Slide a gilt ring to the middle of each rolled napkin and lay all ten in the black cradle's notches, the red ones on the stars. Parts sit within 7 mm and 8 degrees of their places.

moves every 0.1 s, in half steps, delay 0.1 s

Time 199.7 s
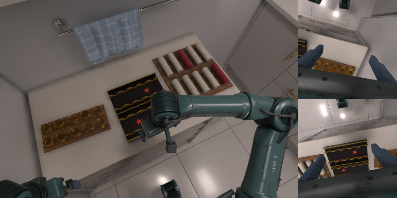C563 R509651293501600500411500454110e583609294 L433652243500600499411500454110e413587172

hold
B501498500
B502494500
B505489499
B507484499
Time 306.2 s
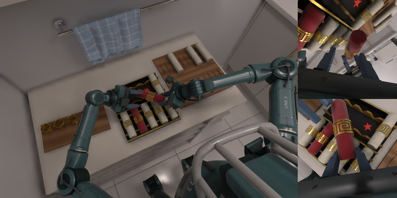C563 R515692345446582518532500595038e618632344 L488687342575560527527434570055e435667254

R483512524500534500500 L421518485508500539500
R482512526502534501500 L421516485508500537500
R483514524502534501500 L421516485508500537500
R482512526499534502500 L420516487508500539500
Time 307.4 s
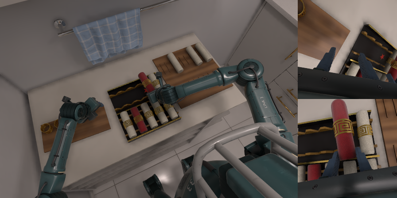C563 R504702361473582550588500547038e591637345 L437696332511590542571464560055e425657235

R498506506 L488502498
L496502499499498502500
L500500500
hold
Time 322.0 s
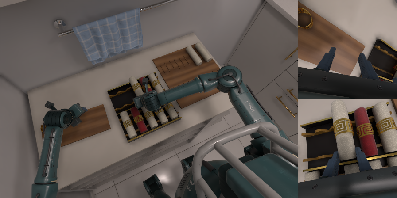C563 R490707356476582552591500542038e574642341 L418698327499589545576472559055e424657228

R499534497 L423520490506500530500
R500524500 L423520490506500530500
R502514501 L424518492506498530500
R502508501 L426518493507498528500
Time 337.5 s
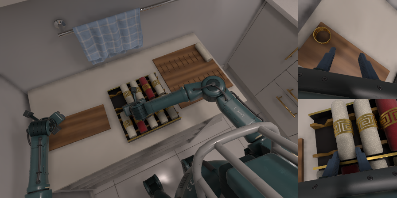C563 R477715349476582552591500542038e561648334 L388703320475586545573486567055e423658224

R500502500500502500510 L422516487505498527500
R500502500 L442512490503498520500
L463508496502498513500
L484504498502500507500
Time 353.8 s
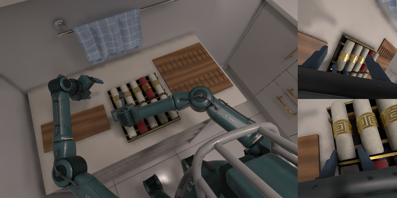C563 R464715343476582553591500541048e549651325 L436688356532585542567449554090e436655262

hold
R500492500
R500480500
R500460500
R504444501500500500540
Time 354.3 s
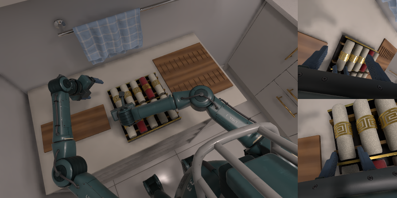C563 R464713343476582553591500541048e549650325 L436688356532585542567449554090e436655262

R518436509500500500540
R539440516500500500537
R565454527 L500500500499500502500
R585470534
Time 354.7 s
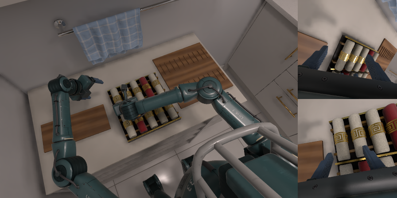C563 R470700345476582553591500542075e554642330 L435688356532585542567449554090e436655262

R599480539498500499500
R602484540e597476545
R604486541e604474537
R604486541
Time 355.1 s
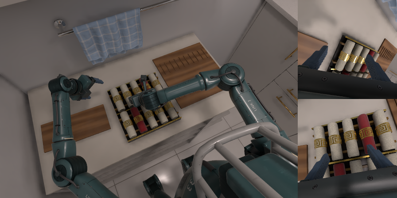C563 R491695353475582552591500542090e574637340 L435688356531586541567449554090e436654262

R604488541
R602486540
R604486541
R604484541
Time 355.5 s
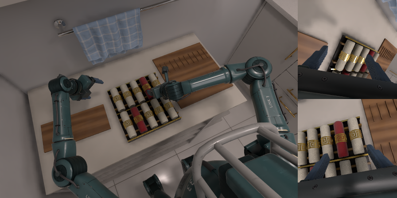C563 R513692362475582552591500542090e597634345 L435688356531586541567449554090e436655262

R602484540e606490489
R601486540e602492481
R595486538e593496476
R585488534 L500502500
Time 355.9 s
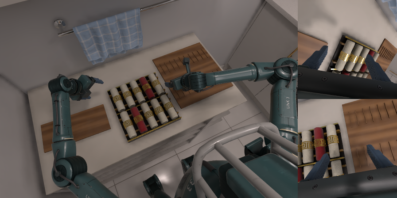C563 R535688371476582552591500542090e620632343 L435688356531586541567449554090e436654262

R562490524
R537496515
R516498508
hold
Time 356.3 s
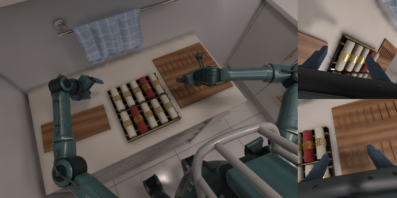C563 R547687376476582552591500542090e634633339 L435688356531586541567449554090e436655262

hold
hold
R500500500
hold
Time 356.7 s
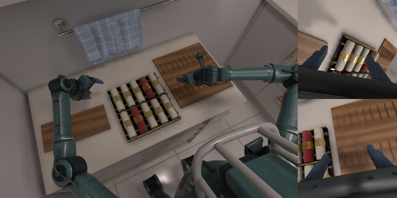C563 R547686376476582552591500542090e635633338 L435688356531586541567450554090e436655262

hold
hold
hold
hold
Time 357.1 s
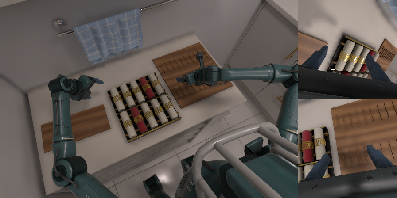C563 R547686376476582552591500542090e635633338 L435688356531586541567450554090e436655262

done
